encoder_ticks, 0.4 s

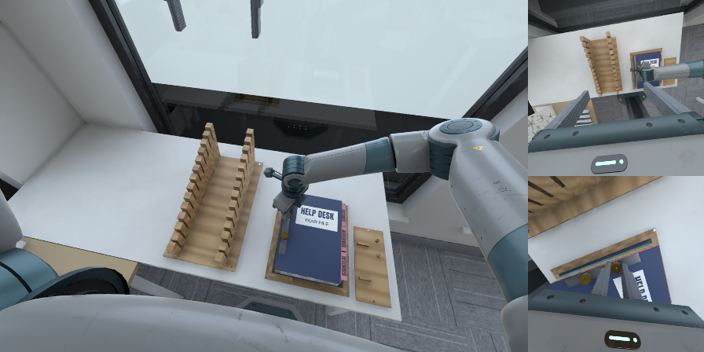R joints 76 11 -117 98 70 -64 -145, 491 2 80, 0 0 -100, 87 -50 0, 24. L joints 132 35 -104 99 125 -97 61, 538 183 656, 0 0 -100, 0 -100 0, 128. Torso joints 872. Base. Head 12 54. Camera 128 16 818, 57 12 -82, 20 -98 0
2914,2177,715,3163,2844,1325,393,24,3550,2449,870,3169,3469,948,2746,128,872,0,0,2048,2180,2668

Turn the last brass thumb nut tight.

2857,2200,795,3160,2808,1254,963,0,3550,2449,870,3170,3469,949,2747,128,872,0,0,2048,2180,2668
